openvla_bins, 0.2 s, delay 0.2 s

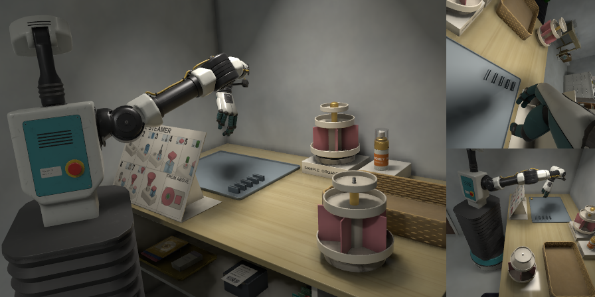R 2 -73 1623, -29 88 38, 43 47 -77, 40, tips 15 19 125, 24 74 125, 6 74 125, -10 40 66, -21 39 59. Base. Camera 1399, -9 -96 -28

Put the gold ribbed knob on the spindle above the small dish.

128 128 128 128 128 128 107 128 128 128 128 128 128 128 128 128 128 128 128 128 128 128 140 130 143
